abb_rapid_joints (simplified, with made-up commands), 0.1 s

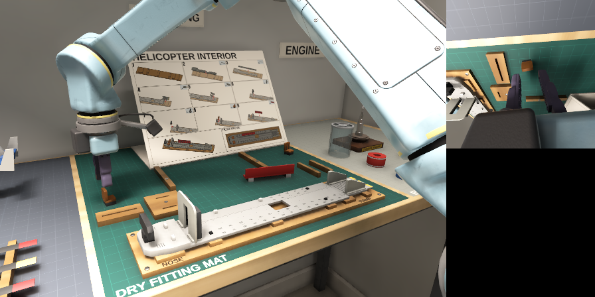R joints -2 43 39 91 -49 67 -67, 557 247 58, 0 1 -100, 99 15 0, 27. Torso joints 430. Camera 15 300 287, 84 -44 -32, -47 -88 1
MoveAbsJ [-1.9,43.2,39.2,90.9,-48.8,67.0,-66.5], v10, fine, tool0;
g_MoveTo 27.1;
Set_torso [430.4];

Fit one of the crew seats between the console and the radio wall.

MoveAbsJ [-2.1,43.4,39.0,91.1,-48.9,66.3,-66.1], v40, fine, tool0;
